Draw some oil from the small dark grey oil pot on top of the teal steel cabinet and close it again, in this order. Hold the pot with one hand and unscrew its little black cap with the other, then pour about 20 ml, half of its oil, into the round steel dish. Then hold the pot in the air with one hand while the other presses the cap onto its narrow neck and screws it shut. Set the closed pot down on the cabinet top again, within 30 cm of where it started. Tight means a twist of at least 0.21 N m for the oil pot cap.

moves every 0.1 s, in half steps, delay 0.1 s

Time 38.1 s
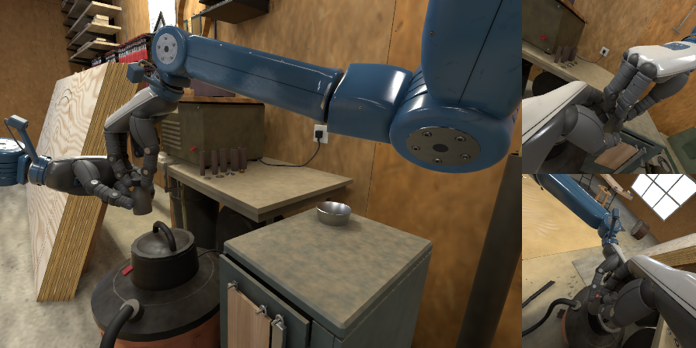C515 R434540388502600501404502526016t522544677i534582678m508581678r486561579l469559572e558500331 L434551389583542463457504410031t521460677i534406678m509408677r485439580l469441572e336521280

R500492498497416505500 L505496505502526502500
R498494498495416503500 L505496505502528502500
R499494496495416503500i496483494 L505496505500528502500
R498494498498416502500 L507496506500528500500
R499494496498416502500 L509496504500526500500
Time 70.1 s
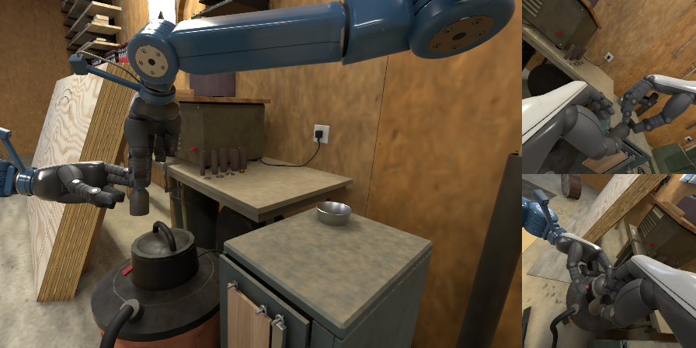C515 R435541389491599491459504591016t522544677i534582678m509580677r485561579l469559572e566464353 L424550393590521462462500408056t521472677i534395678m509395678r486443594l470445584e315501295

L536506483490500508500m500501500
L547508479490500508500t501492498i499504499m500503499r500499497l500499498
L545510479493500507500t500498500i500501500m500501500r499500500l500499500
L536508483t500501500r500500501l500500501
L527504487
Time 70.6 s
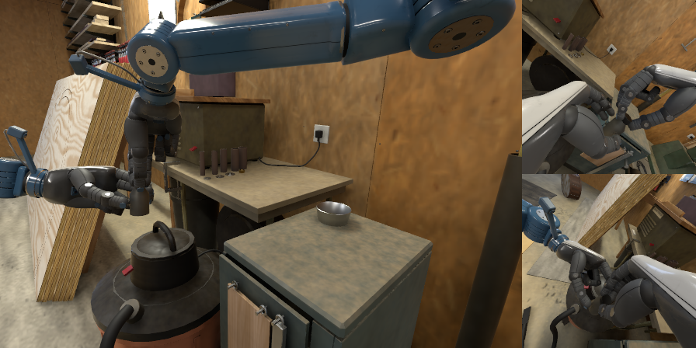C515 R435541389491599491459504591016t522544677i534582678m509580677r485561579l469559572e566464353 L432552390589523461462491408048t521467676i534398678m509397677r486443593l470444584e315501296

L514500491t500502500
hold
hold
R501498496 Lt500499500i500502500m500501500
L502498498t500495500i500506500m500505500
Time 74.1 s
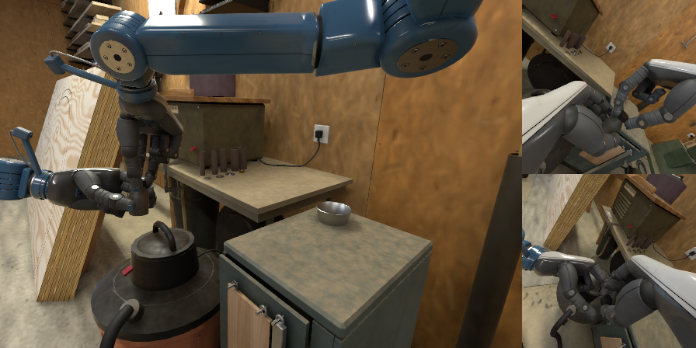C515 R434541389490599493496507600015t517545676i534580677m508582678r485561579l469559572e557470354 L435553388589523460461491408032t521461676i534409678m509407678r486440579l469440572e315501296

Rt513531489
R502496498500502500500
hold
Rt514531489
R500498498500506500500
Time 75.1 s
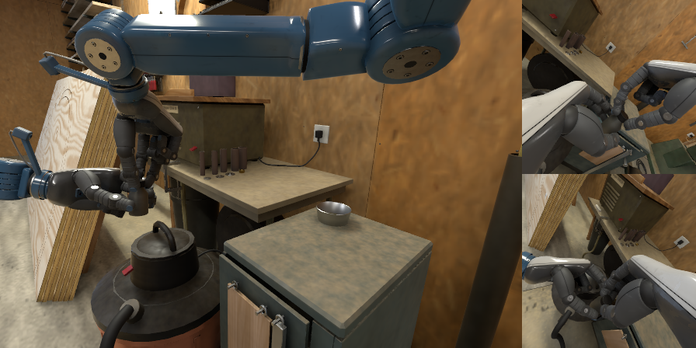C515 R434541389490599493509508599015t518545676i535581678m508582678r485561579l469559572e552473354 L435553388589523460461491408032t520461676i534409678m509406678r486440579l469440572e315501296

R502496498500502500500
R502496498500500500500
R502498498502490502500 Lt505470490m499516493r499499500
R505498497502480502500
R509498498502474502500e529480500
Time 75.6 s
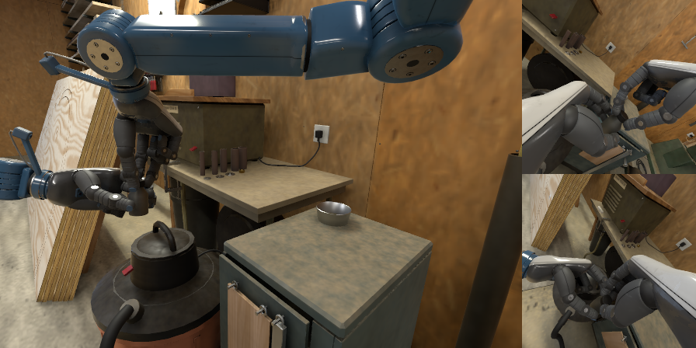C515 R434541389490599493504507600015t519545676i534581678m508581678r485561579l469559572e553472354 L435553388589523460461491408032t520461676i534409678m509406678r485439579l469440572e315501296

R507496497502474502500
R504496499500484502500
R503498496500494502500
hold
R503498496
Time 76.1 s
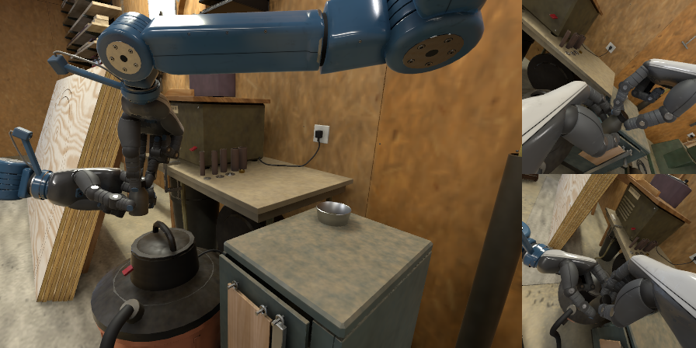C515 R435541389490599492488507599015t522544677i534582678m508580677r485561579l469559572e558469354 L435553388589523460461491408032t521461676i534409678m508407677r485439579l469440572e315501296

hold
Lt502484496i499508498m500508497
Lt500501500i500501500m500501500
Li500499500m500499500
Rt509533488m500487493
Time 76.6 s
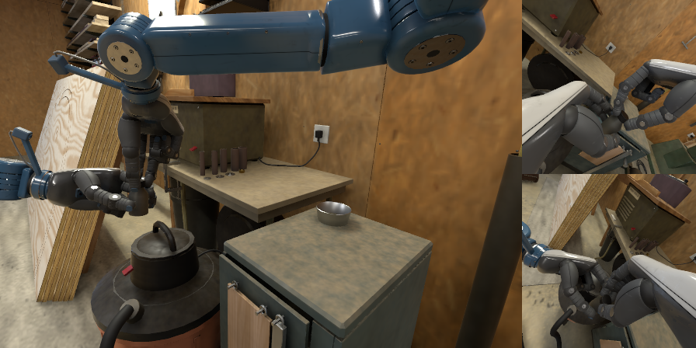C515 R435541389489599492488506599015t524544677i534582678m508578677r485561579l469559572e559469354 L435553388589523460461491408035t520464676i534408678m509406678r485439579l469440572e315501296

Rt505533488m500490495 Lt501499500i500499500m500499500
Rt500533488i496478491m500493496 Li500499500m500499500
Rt497530490i496480492m500495498 Lt501503500i500495500m500495500r500500501l500500501
Rt495524493i497484494m500498500 Lt501507500i500489500m500492500r500501502l500501502
Lt501509500i500491500m500493500r500503509l501503507
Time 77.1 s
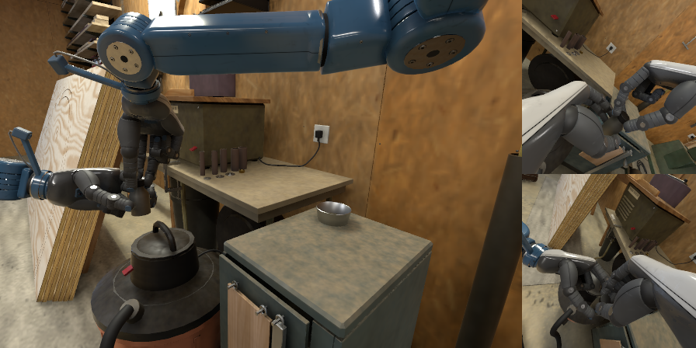C515 R435541389490599492489507599015t530544677i534583678m508576676r485561579l469559572e559469354 L435553388589523461462491408042t521466676i534404678m509402678r485439580l468440572e315501296

Rt496523493m500496498 Lt500504500r500502506l502505507
Lt500500501r501504506l501502507
Rt502524492m500492496 Lt500498500r501502505l500499504
L485494505t500501500i500498500m500498500l501499504
L456486518t500501500e489482512
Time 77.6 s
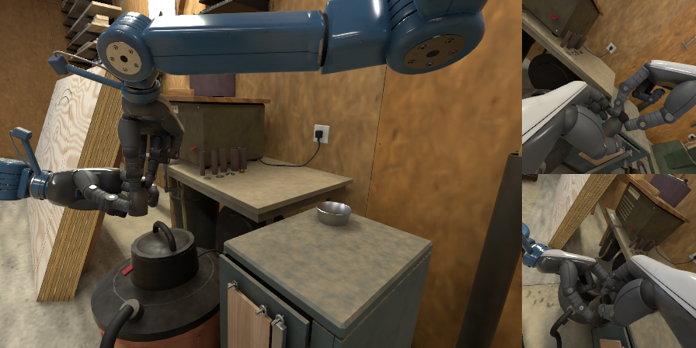C515 R435541389490599492489507599016t523544677i534583678m509580678r485561579l469559572e559469354 L435553388589523461462491408053t521471677i534397678m509396678r486444590l469444582e315501296

R512496502t503525492i496483493m500491495 L446482524t500501500r500499502
R531498506m500490495 L464486515l500501501
R560500516500500498500t502528491i496482493 L487490503r499499502
R585500523e566480479 L493488503
R598500528502502498500t502530490i496481493m499489495e577474473 L489484504
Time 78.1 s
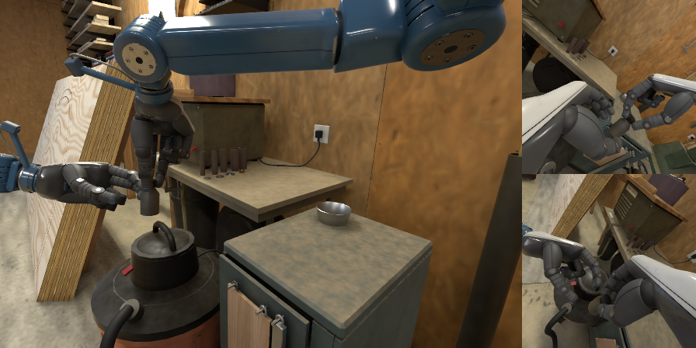C515 R443542391491599493489506599016t523544677i534583678m509580677r485561579l469559572e564468352 L426550392589523461462491408056t521472677i534395678m509395678r486443593l470445584e312498297

R603502527t503532488i496480492m499488494e578476467 L487486505
R603506527500504498500e573480464 L485484505
R602508529500504498500e569480463 L485484505
R602510529500506498500t502531489e563482462 L482484507
R603512527501506496500e559484461 L482484507
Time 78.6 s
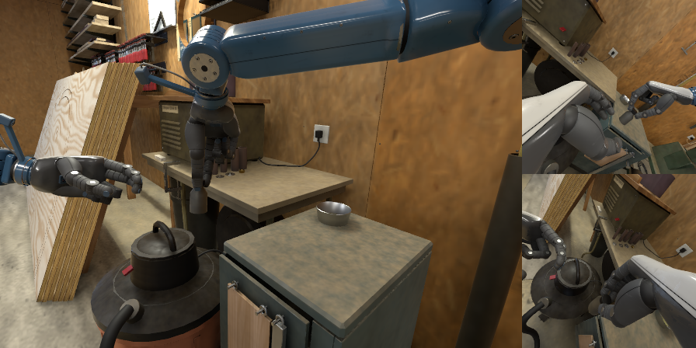C515 R468543399492599494491505599015t523545676i534583678m509580677r485561579l469559572e583462343 L422547394589523461462491408056t521472677i534395678m509395678r486443594l469445585e310496297

R602512529503508496500e555482462 L482482507
R600514529503508496500e550484463 L482480507
R601518527503508496500e546486462 L480478508
R599522526503508496500e540490463 L478476510
R599528526503510496500e533494466 L478480508
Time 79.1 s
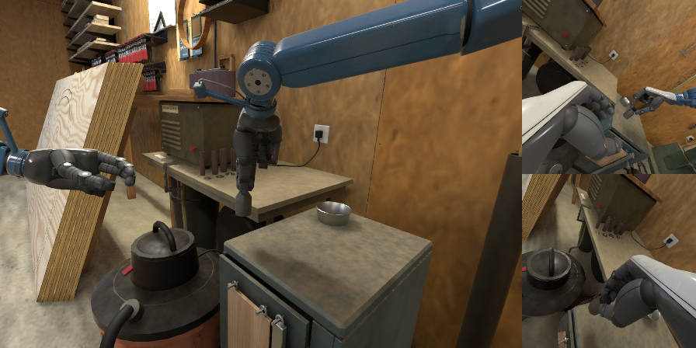C515 R493548407495600496498504600015t522545676i534583678m509580677r485561579l469559572e597458333 L417542396589523461462491408056t521472677i534395678m509395678r486443594l469445585e308493298

R595536525503510495500e526500471 L487488505
R583542523505508495500e519506475 L494492501
R564544517505506495500
R543542511505504495500
R522536504
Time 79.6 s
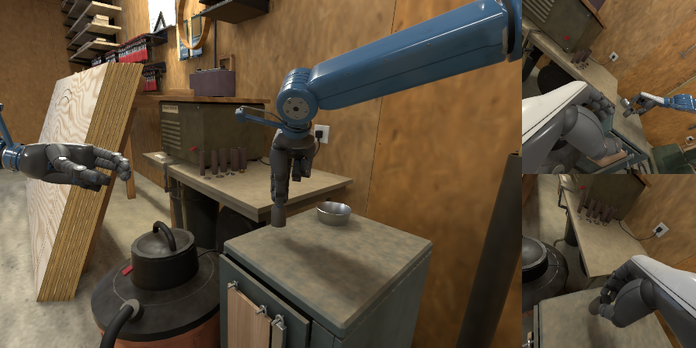C515 R514558413498600498505502600015t522545676i534583678m509580677r485561579l469559572e604458326 L414540398589523461462491408056t521472677i534395678m509395678r486443594l469445585e306491298

R508530500503500496500
R502520498
R501514496
R500508498
R500504498502500500500
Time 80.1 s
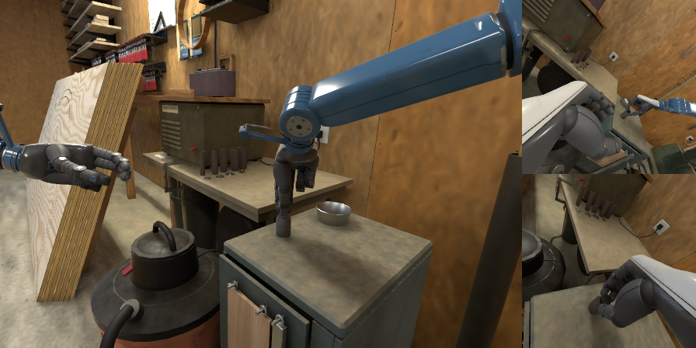C515 R516565414500600499505501600015t522545676i534583678m509580677r485561579l469559572e603461325 L414540398589523461462491408056t521472677i534395678m509395678r486443594l469445585e306491298

hold
R500498498
hold
Rt501531489i495479492
hold
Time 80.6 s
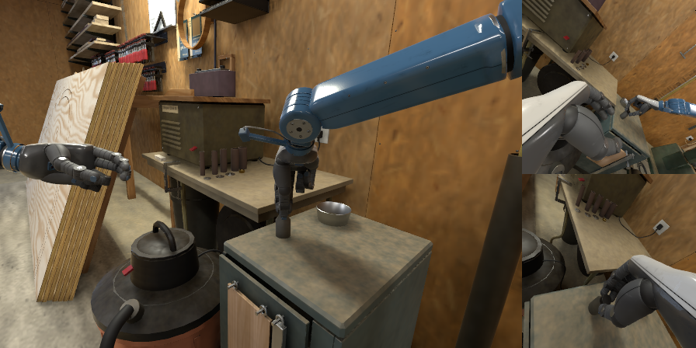C515 R516566414500600500505500600015t522545676i534582678m509580677r485561579l469559572e603462324 L414540397589523461462491408056t521472677i534395678m509395678r486443594l469445585e306491298

R500502498
R500504498
R500504498
hold
hold
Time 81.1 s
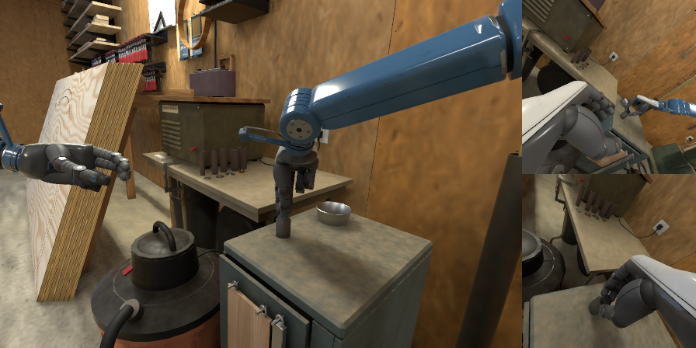C515 R516566414500600500505500600016t520545676i533582678m509581677r485561579l469559572e603462324 L414540397589523461462491408056t521472677i534395678m509395678r486443594l469445585e307491298

Rt502516495i498490496m500494497
Rt501500500i500501500m500499500l500500501
Rt501500500m500501500l500500501
Rt500501500i500501500l501500500
Rt500501500i500501500m500501500l501500500
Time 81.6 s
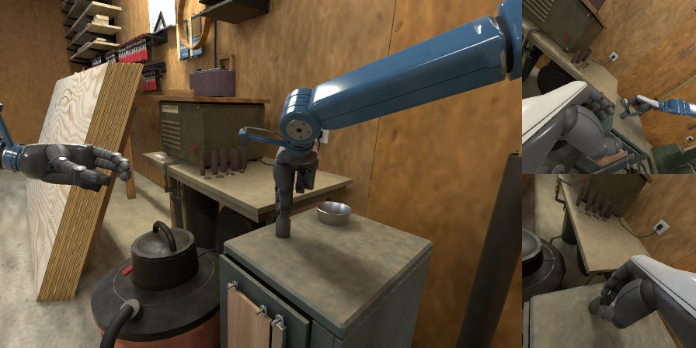C515 R516566414500600500505500600019t521542677i533584678m509581677r485561579l468559573e603462324 L414540397589523461462491408056t521472677i534395678m509395678r486443594l469445585e307491298

Rt500500499m500502500
Rt500496499i499505500m500506500r500499501
Rt500493499i500511499m500514500r500499502l500500504
R500500498t501490500i500514499m500516500r500497509l501497507
Rt501492501i501511500m500512501r500498506l502495506
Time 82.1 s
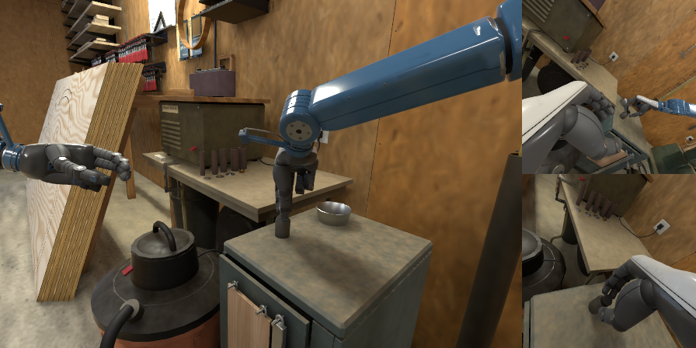C515 R516566414500600500505500600030t520538676i533589678m509589677r485560580l468559573e603462324 L414540397589523461462491408056t521472677i534395678m509395678r486443594l469445585e306491298

Rt501496501r501496506l501498506
Rt500500501m500501500r501498505l501499505
R500490498t500499500i500503500m500503500l500501504
R500474498t500495500i500506500m500506500r500500503l501500502
R496452499t500492500i500509500m500509500r500501502l501500501e504476509
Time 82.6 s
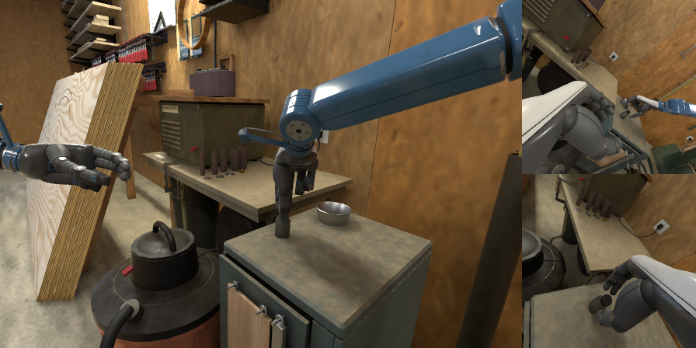C515 R516566414500600500505500600050t521531677i533602678m509602678r486556591l469556584e603462324 L414540397589523461462491408056t521472677i534395678m509395678r486443594l469445585e306491298

R490432500r499501502e505466513 L500498498
R482420500
R474420499
R465424499
R459426502e486474530
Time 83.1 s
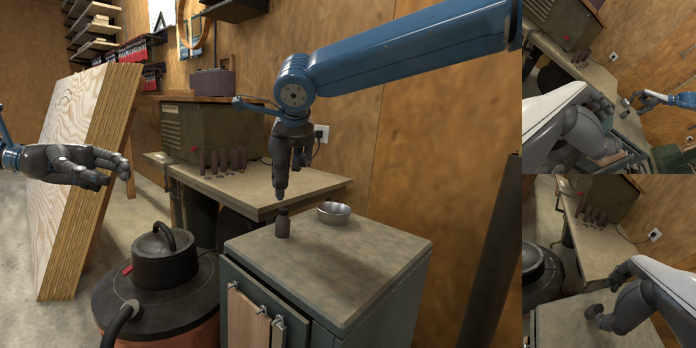C515 R512548414500600501505499600065t521524677i534610678m509610678r486557593l470555584e605456326 L414540397589523461462491408056t521472677i534395678m509395678r486443594l469445585e306491298

R459438502
R463452501
R476472499
R490484500
hold
